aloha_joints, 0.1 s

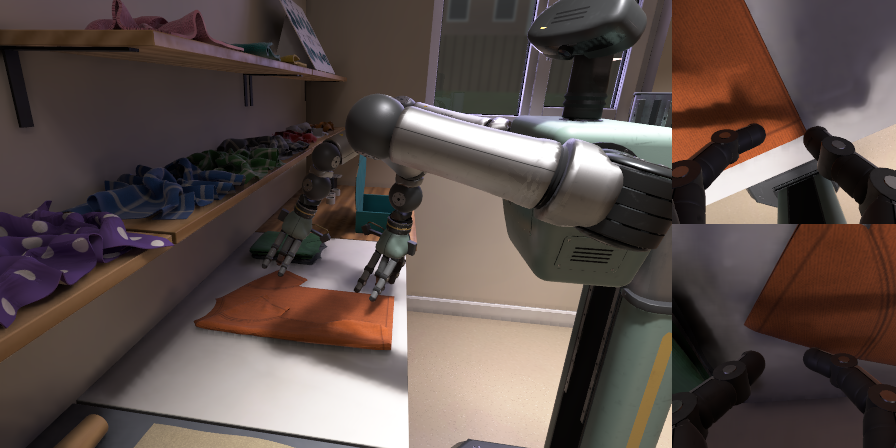R joints 106 32 -122 92 -53 -8 59, 675 -202 817, 41 1 -91, -1 100 0, 26, tips 0 -23 145, 23 103 129, 0 21 147, -23 103 129. L joints 104 -8 -106 107 -68 0 -96, 378 -126 810, 12 -8 -99, -50 -87 1, 26, tips 0 23 145, 23 -98 133, 0 -21 147, -23 -99 132. Torso joints 624. Base. Camera 364 789 1268, 15 -93 -32, -99 -17 2
[1.823, -0.140, -1.850, 1.863, -1.179, 0.003, -1.669, 0.21, 0.000, 0.023, 0.145, 0.023, -0.098, 0.133, 0.000, -0.021, 0.147, -0.023, -0.099, 0.132, 1.853, 0.564, -2.128, 1.607, -0.933, -0.143, 1.023, 0.21, 0.000, -0.023, 0.145, 0.023, 0.103, 0.129, 0.000, 0.021, 0.147, -0.023, 0.103, 0.129, 0.624, 0.000, 0.000, 0.000]

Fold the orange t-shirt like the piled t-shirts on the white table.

[1.821, -0.140, -1.853, 1.864, -1.177, 0.000, -1.668, 0.21, 0.000, 0.023, 0.145, 0.023, -0.102, 0.129, 0.000, -0.022, 0.147, -0.023, -0.102, 0.129, 1.849, 0.560, -2.128, 1.599, -0.934, -0.137, 1.020, 0.21, 0.000, -0.023, 0.144, 0.023, 0.102, 0.129, 0.000, 0.021, 0.146, -0.023, 0.103, 0.129, 0.624, 0.000, 0.000, 0.000]
